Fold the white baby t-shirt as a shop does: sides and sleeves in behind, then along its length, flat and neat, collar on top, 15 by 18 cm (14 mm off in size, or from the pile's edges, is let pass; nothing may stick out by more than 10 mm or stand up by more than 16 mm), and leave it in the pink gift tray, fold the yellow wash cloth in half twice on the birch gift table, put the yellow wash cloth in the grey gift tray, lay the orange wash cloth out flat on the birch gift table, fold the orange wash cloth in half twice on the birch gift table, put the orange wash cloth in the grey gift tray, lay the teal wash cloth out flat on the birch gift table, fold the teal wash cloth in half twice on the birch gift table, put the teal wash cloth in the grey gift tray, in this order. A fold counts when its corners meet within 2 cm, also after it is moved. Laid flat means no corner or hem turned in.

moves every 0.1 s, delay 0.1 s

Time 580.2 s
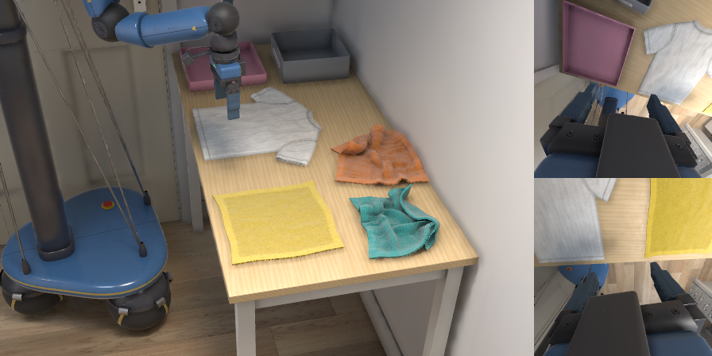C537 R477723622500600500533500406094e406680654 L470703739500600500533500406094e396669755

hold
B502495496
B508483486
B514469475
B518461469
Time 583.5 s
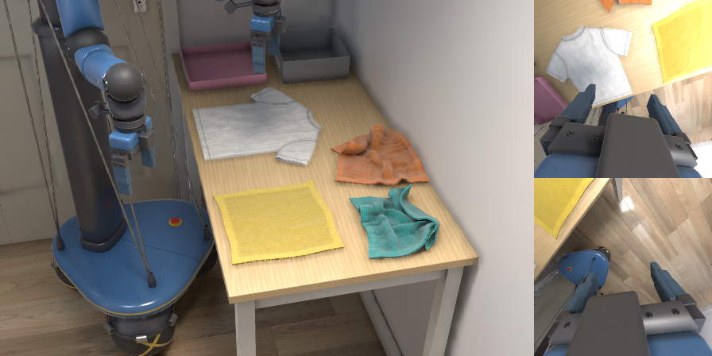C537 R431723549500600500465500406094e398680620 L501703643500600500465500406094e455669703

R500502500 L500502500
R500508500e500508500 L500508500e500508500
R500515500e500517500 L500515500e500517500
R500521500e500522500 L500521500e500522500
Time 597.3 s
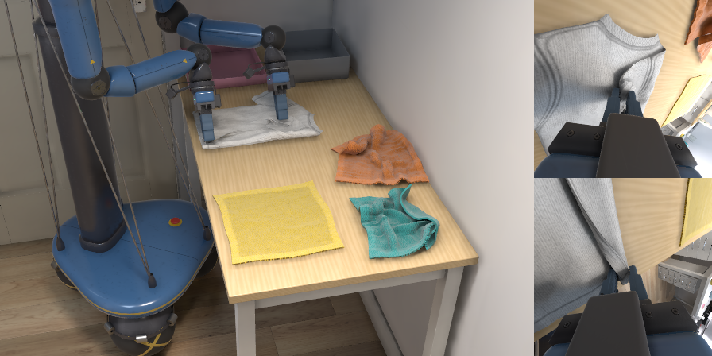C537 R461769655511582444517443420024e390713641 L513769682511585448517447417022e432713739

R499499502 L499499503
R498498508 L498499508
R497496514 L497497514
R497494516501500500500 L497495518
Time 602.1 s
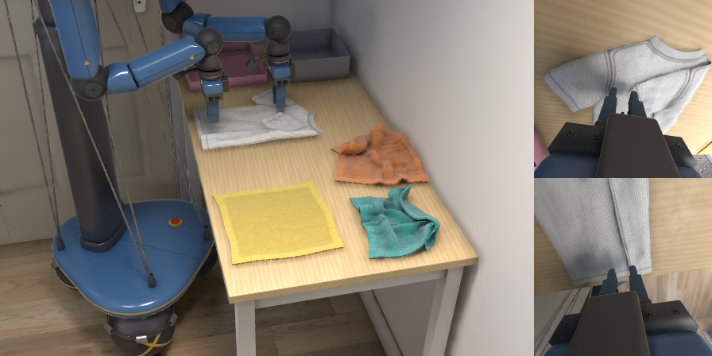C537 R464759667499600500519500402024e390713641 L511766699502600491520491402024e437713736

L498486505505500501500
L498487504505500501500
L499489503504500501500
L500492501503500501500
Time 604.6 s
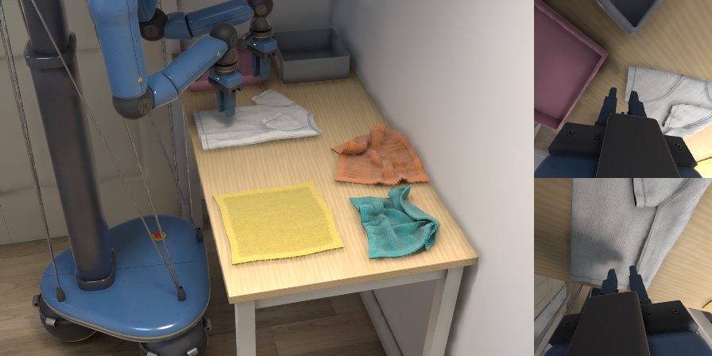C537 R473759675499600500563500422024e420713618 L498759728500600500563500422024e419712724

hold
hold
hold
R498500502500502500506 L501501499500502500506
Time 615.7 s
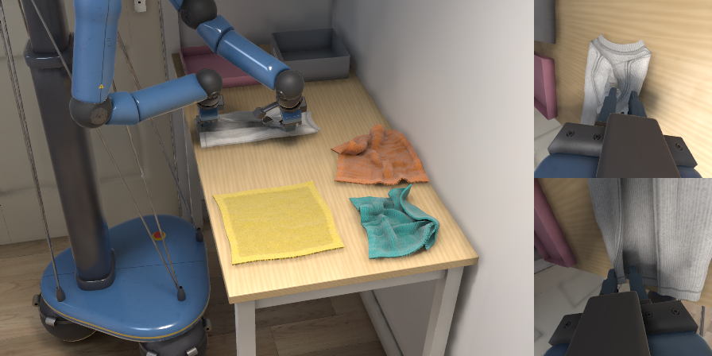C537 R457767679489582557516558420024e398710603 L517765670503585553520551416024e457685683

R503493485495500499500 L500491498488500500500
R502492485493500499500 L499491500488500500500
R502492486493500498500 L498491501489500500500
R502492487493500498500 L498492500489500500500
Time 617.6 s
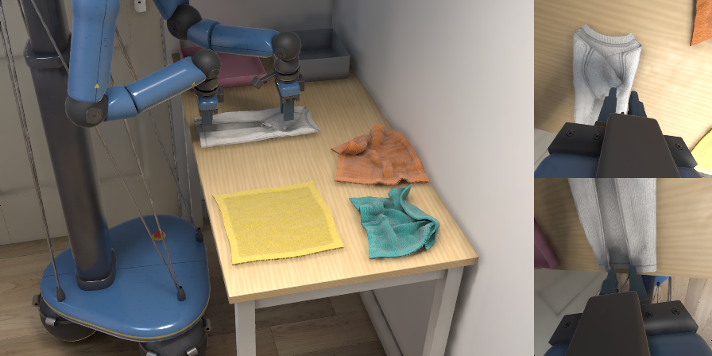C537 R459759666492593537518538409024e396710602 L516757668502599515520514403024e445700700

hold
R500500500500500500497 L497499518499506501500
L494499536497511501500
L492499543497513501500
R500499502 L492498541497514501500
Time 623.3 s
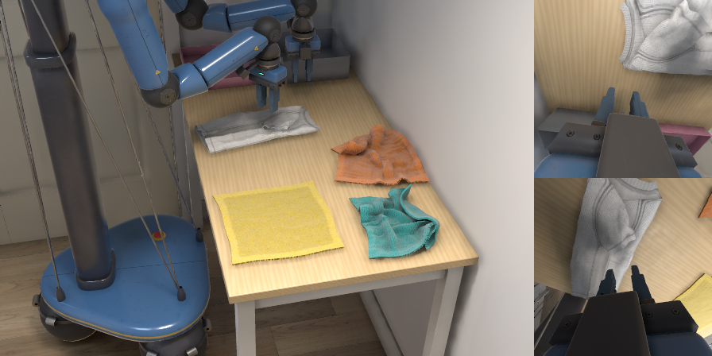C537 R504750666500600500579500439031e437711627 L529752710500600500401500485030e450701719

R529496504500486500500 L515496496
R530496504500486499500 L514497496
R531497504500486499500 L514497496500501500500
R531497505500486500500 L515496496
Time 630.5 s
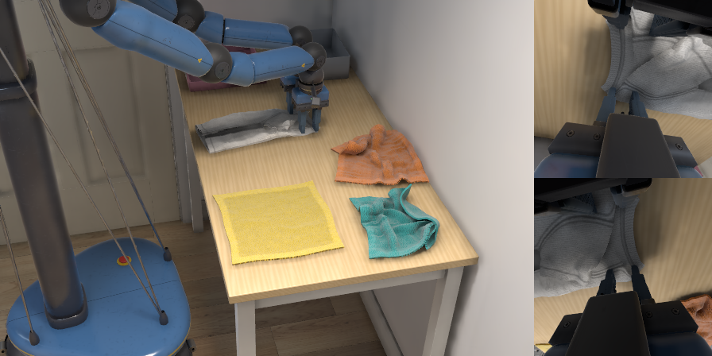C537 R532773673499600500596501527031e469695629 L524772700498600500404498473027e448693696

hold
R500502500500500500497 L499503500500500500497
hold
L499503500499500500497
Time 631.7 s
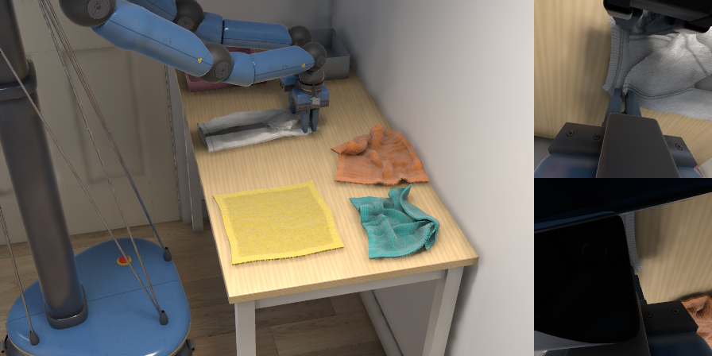C537 R532773673499600500596501527016e469695629 L524773700499600500404499473011e448694696

hold
R500503500500500500497
hold
R499503499500500501497
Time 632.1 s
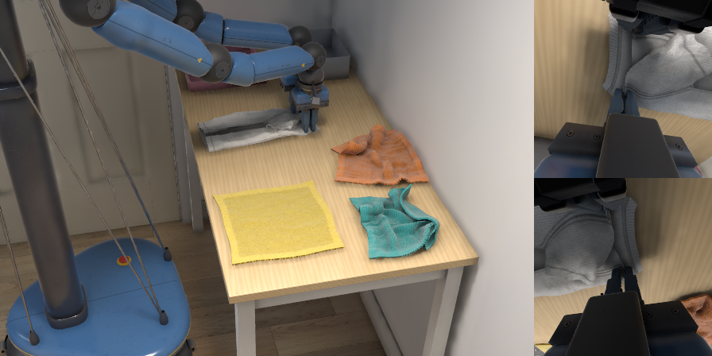C537 R532773673499600500596501527011e469695629 L524773700498600500404498473007e448694696

L500503500
hold
hold
hold
R497497499500500499497 L497497499500500498497
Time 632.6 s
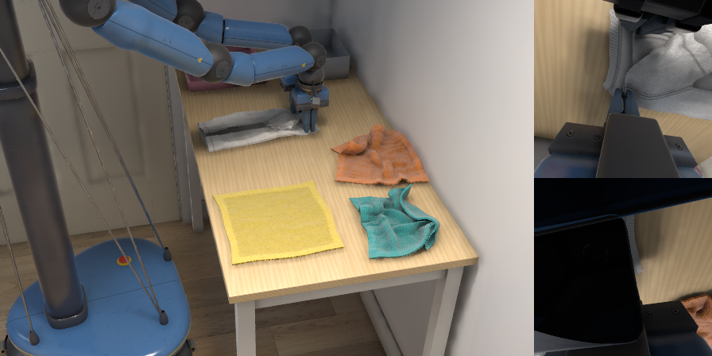C537 R532773673498600500596502527008e469695629 L524773699498600500404498473007e448694696

R494490498501500497500 L494491498500500497500
R491487497501500497500 L491487497501500497500
R490485496501500497500 L491485497501500496500
R489485496502500496500 L489485497501500496500
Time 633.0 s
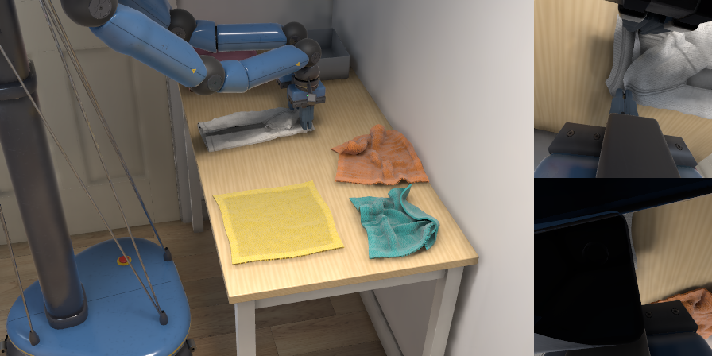C537 R529768672502600501596498527005e463702626 L521768699502600500404502472004e442701695

R489485496502500495506 L489485497501500496500
R489484496501500496500 L489484496501500495506
R488484496501500496500 L488484496501500495500
R486484496502500495500 L486484496501500495500
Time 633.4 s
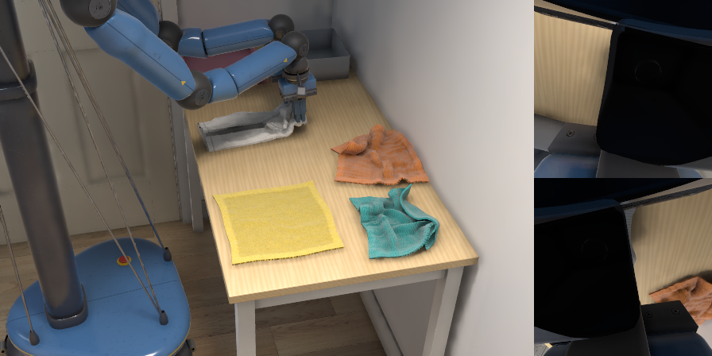C537 R524761671509600504596491527005e456710622 L517761697510599502404510473004e432710694

R485483495502500495500 L485483495501500495500
R485483495502500495500 L484483495501500495500
R485483495502500495500 L484483495501500495500
R484483494502500494500 L484483494501500494500
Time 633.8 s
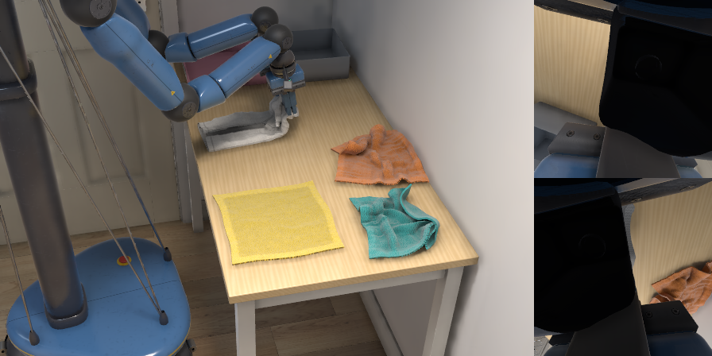C537 R517753668518598507594481527005e446717617 L509753695519598503406519473004e421717692

R482484494502500494500 L483484494501500494500
R481485494502500495500 L482485494502500494500
R482485494502500495500 L481485494502500494500
R481487494502499494500 L481487494501500494500
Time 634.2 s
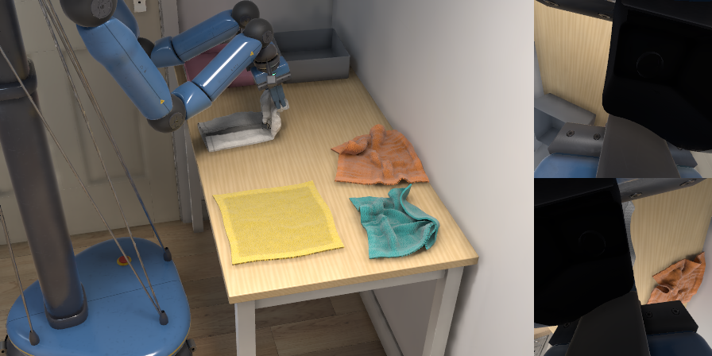C537 R509746666526596510592472526005e438722612 L501746692528596506408529473004e411722691

R480489494502499494500 L481489494501500494500
R480491493502500494500 L480491493501499494500
R480494494503500494500 L480494493501499494500
R480498494503500494500 L480498493502500494500
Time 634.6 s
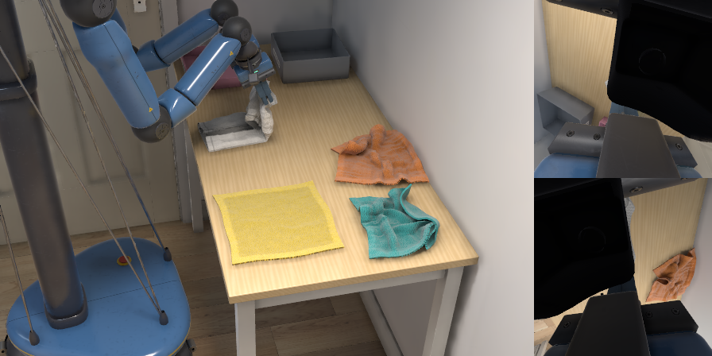C537 R501742663534593513590464526005e431725608 L494742690536593507411537473004e403725690

R480501493502500494500 L480501493502500494500
R480505493502500494500 L480504493501500493500
R480507493502500494500 L480507494501500493500
R481509494502500494500 L480510494501500494500
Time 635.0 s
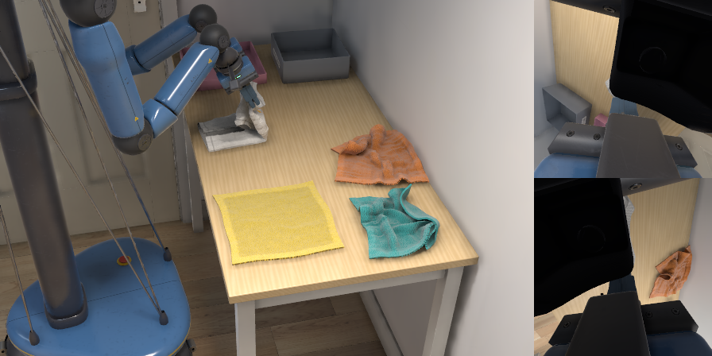C537 R492743660543589517586454524005e421728600 L485743687545589509415546474004e390728690

R481511494503500494500 L481511494501500494500
R482513494503500494500 L482512494502500494500
R482513494502499494500 L482513494502500494500
R483514494502499494500 L483514494501500494500
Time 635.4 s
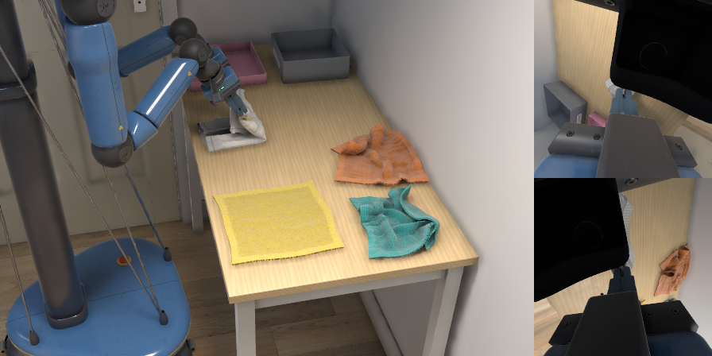C537 R484748658551584520581446522005e410729589 L476748684553584511420554475004e374729692

R484514495503500495500 L484515495501500494500
R485514496502500495500 L485515495501500494500
R486515495502500495500 L486515495501500494500
R487515495502500495500 L487514495501500495500
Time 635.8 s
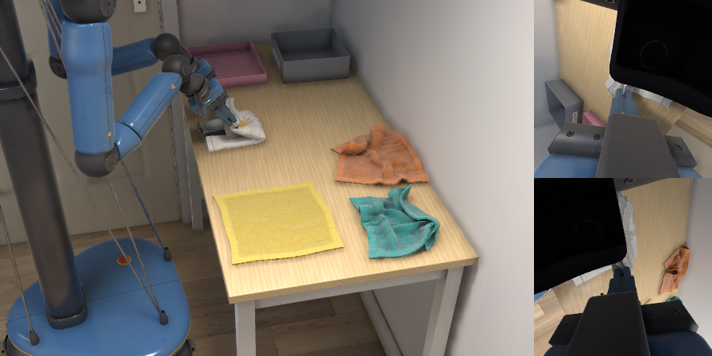C537 R477755656557579523576439521004e403728578 L469755682561579512425562476004e361728696

R487514496502500495500 L487514496501500495500
R488514497502500497500 L488514496
R489514497501499498500 L489513496500500498500
R490513497 L491513497
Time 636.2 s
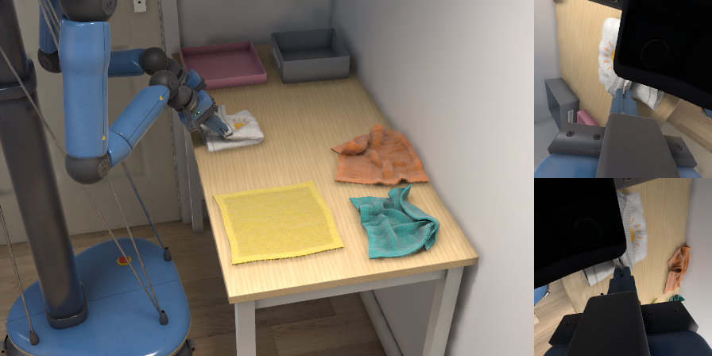C537 R472761654562575525572434519004e400726569 L464761680565575513429566477004e352725701

R491512497 L491512498500500499500
R493511497 L492511498
R494509497501500500500 L493510498
R496505498 L496506499
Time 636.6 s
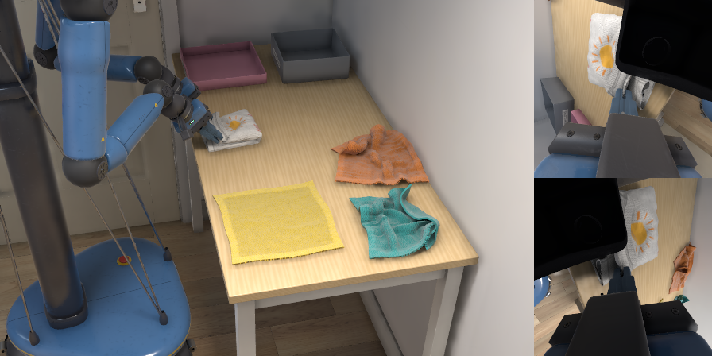C537 R468766653562574525572433519004e400725565 L460766679566574513430567476004e349724704

hold
hold
hold
hold
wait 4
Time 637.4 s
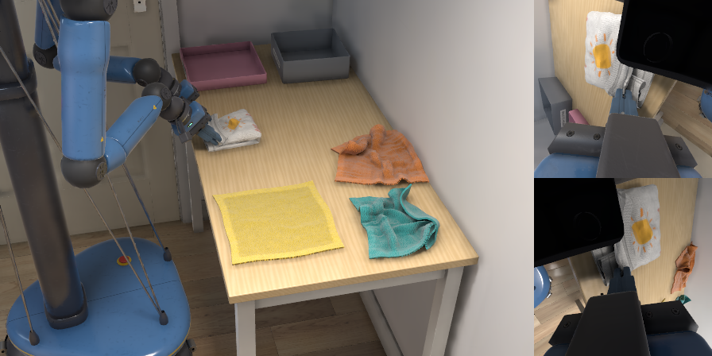C537 R467767652562574526572433519004e399725564 L460767679566574513430567477004e348724704

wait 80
R499498499500500500522 L498498499500500500522
R498497499 L497497499
R497497499 L497496499
R497497499 L498496499
R497497499 L497498499
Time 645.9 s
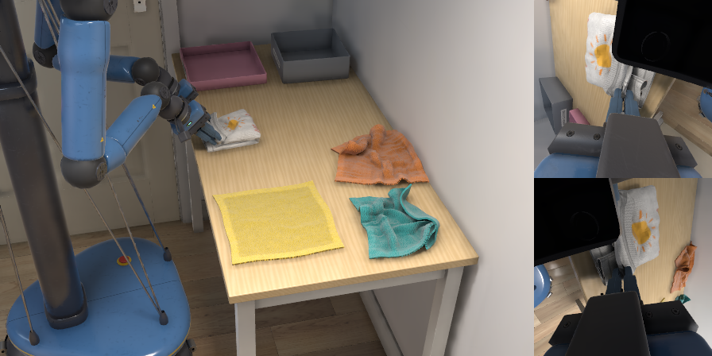C537 R467766652562574526572433519016e399725563 L459766679566574513430567477015e348723705

R497498499 L496499499
R493497498500500501500 L493497498499500501500
R489496497500500503500 L489496497498501502500
R486494496500499505500 L486494495497501504500
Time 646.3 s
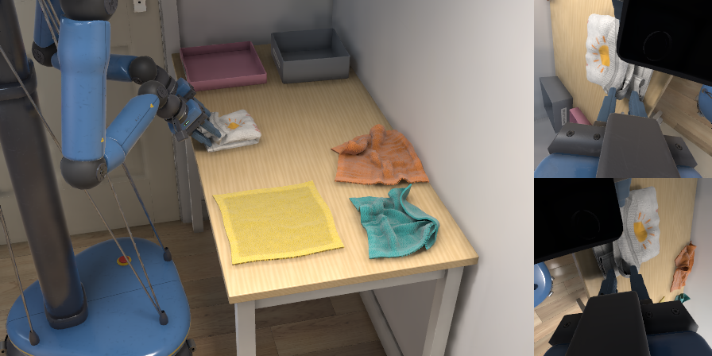C537 R465765651562574526572433519026e400724562 L457765678566574513429566476026e347723706

R485492495500499506500 L485492495496501505500
R490491495499499507500 L489491497496501507500
R495490496497499509500 L495490499497500509500
R499489497496500509500 L498489501498500509500
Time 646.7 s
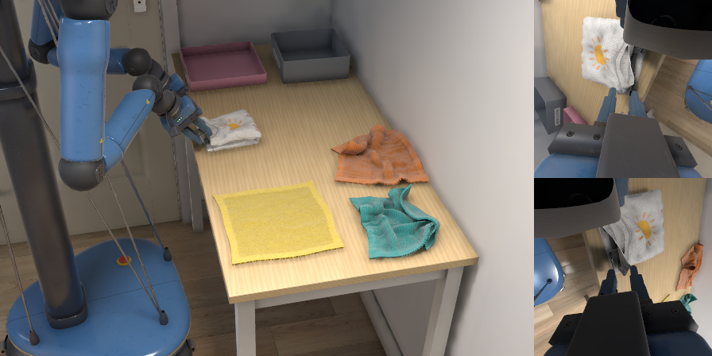C537 R459762650555580526577440520026e399723560 L451762676560580508424559474026e344722707

R500489497496500509500 L499489502499500510500
R500489496496500509500 L498489503498500510500
R500489495496500509500 L498488504498500509500
R500489496496500508500 L498489505499500509500
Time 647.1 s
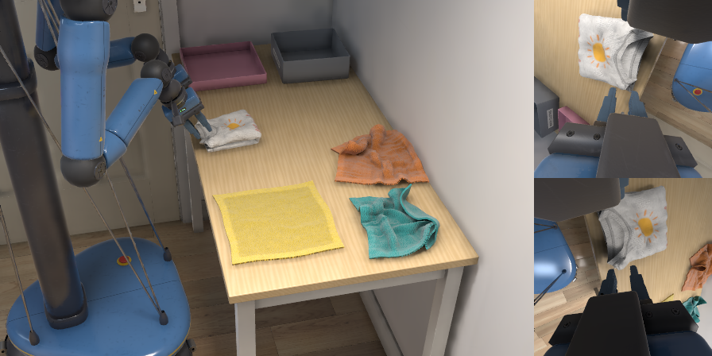C537 R459757648543588522585453524026e399725566 L450757677547588505416547472026e350725702

R500490496497500507500 L499490505499500508500
R501492497497500506500 L500492505499500506500
R501495498498500504500 L500495504499500505500
R500497499499500502500 L499497502
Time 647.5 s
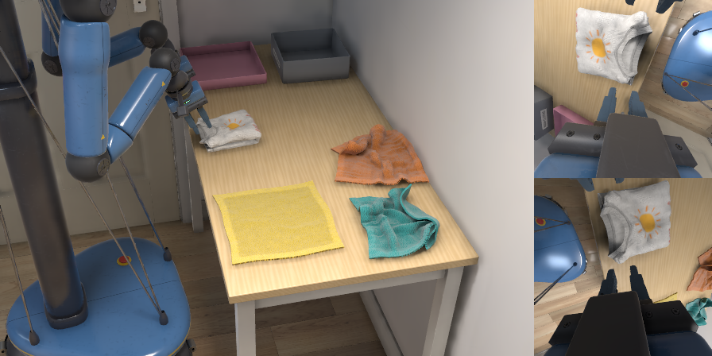C537 R459753646533593517590464526026e400727573 L449753679537593504411537472026e356727697

hold
hold
hold
hold
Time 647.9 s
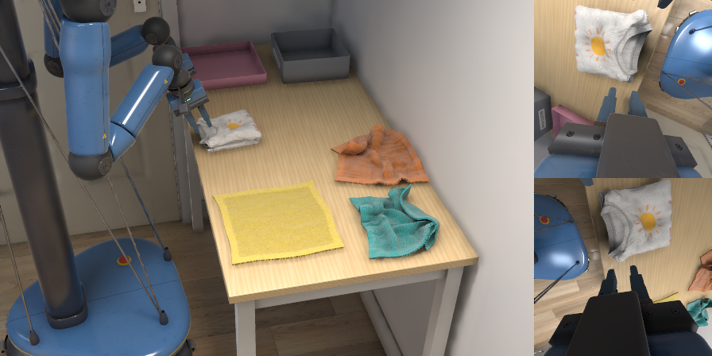C537 R459752646531594517590466526026e400727574 L449752680535594503410534472026e357727697

R501500500 L501500500 B499500500
R503500500 L502500500 B498501499
R503500501 L503500501 B497501498
R504500501 L504500501 B496502498
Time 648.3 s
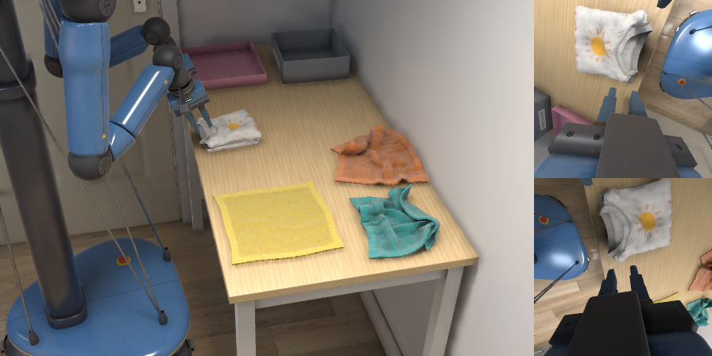C537 R459752646531594517590466526026e400727574 L449752680535594503410534472026e357727696

R505500501 L505500501 B495502498
R507499502500499500500 L506500501500499500500 B493502497
R508499502 L507500502 B492503497
R509500501 L508499502500499500500 B491503496
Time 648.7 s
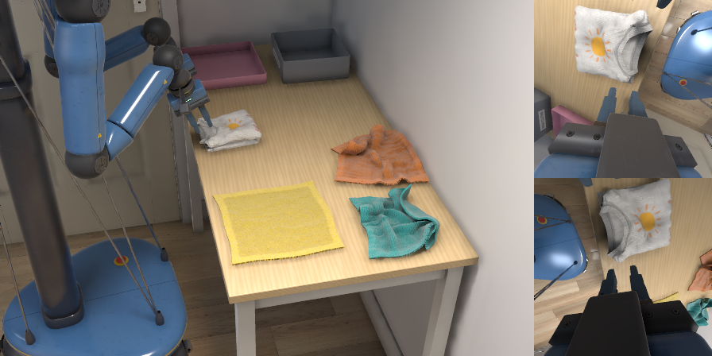C537 R459752646531594516590466526026e398728576 L450752680535594503410534472026e357728696

R509500502500499500500 L508499502 B490504496
R511499503 L510500502500499500500 B489504495
R512499503500499500500 L511500502 B489505495
R513500503 L512499503500499500500 B488505495
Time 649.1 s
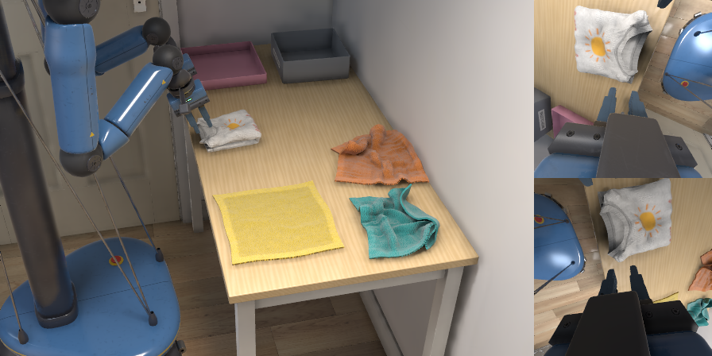C537 R459752646531594516590466526026e394728579 L449752680535594503410534472026e357728695

R514500503500499500500 L512499503500499500500 B487505495
R514500503 L512500503500499500500 B486505494
R514499503500499500500 L513500503 B486505493
R515499503 L514500503500498500500 B485505493
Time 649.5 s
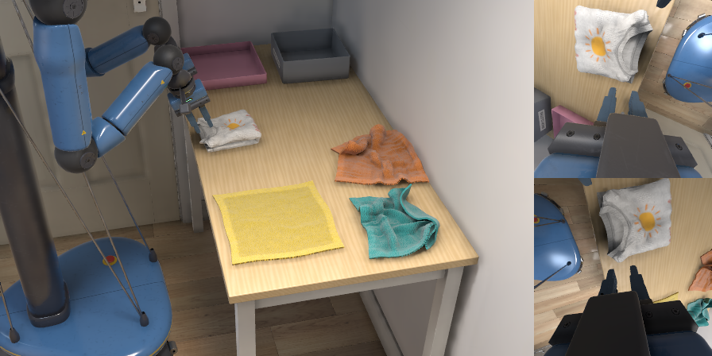C537 R459752646531594516591466526026e390729584 L450752680534594503410534472026e358729694

R516499504500499500500 L515499503 B485506494
R516500504500498500500 L514500503 B485506494
R516500504 L514499503500499500500 B485506493
R516500503500499499500 L515500503500498500500 B484506493
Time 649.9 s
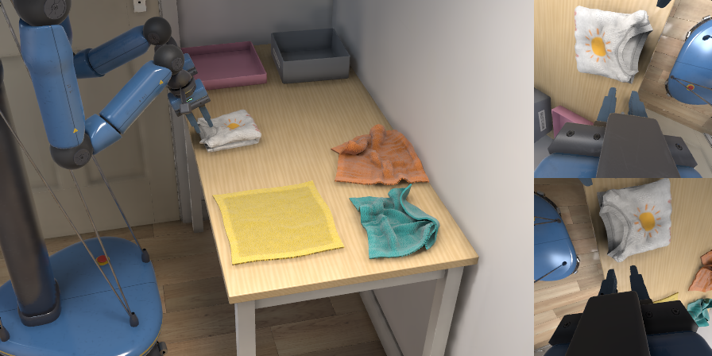C537 R459752646530594516591466526026e386729589 L450752680534594503410534472026e358729693

R516499503500498499500 L515499503 B484506493
R516499504 L514499503500499499500 B485506493
R516500503500499500500 L514500503500498499500 B485506494
R516500504500499500500 L515500503 B485505494
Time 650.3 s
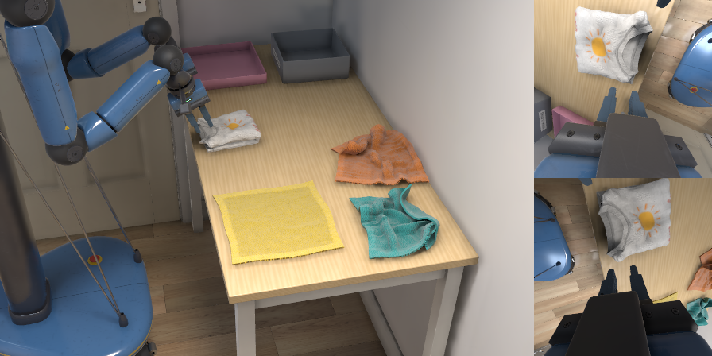C537 R459752646531594516590466526026e383729592 L450752680535594503410534472026e358729692

R515500504500499500500 L514500503500499500500 B485505494
R514499503500499500500 L513499502 B486505494
R513500502500499500500 L512499502501499500500 B487505494
R513499503500499500500 L511500503 B487505494
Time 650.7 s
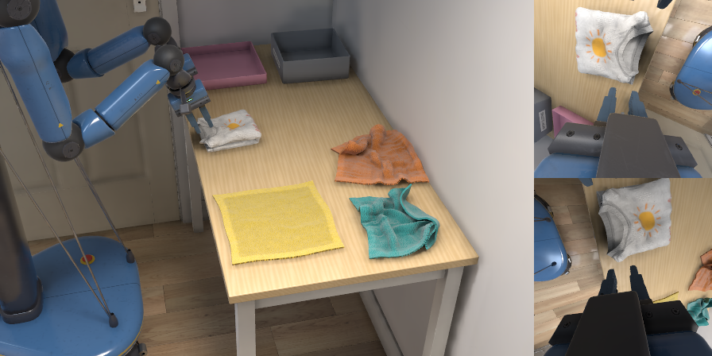C537 R459752646531594516590466526026e380728595 L450752679535594503410534472026e357728692

R513500503500499500500 L511500503500499500500 B488505495
R512500503 L511500503 B489505495
R510500502500499500500 L510500502500499500500 B490504495
R510499502 L509500501500499500500 B491503496
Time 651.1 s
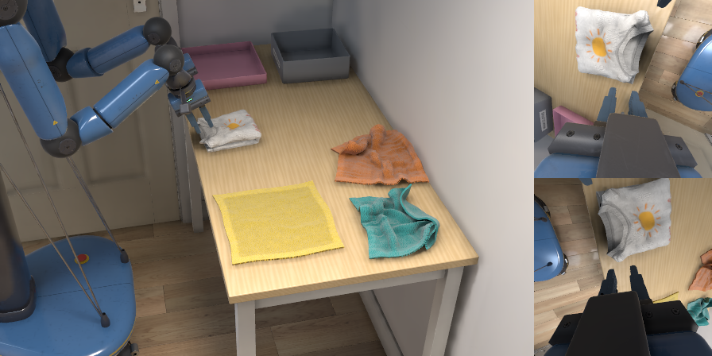C537 R459752646531594516591466526026e378727598 L450752680535594503410534473026e357728692

R509499501500499500500 L507499501500499500500 B492503497
R507500501 L507499501500499500500 B493503497
R506500502 L506500502 B494502497
R505500502 L504500502 B495502498
